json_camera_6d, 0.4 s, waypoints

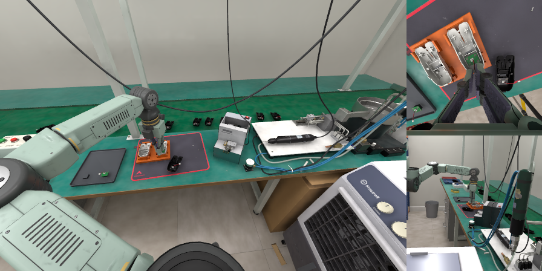R -195 60 661, 1 76 66, 96 17 -20, 4. Base. Camera 507, 0 -75 -66
{"arm": {"position": [-0.195, 0.060, 0.661], "rotation": [0.264, -0.633, 0.728, 0.965, 0.169, -0.203], "gripper": 0.004}, "base": [0.000, 0.000, 0.000]}

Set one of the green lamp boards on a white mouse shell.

{"arm": {"position": [-0.195, 0.060, 0.662], "rotation": [0.263, -0.633, 0.728, 0.965, 0.168, -0.203], "gripper": 0.025}, "base": [0.000, 0.000, 0.000]}
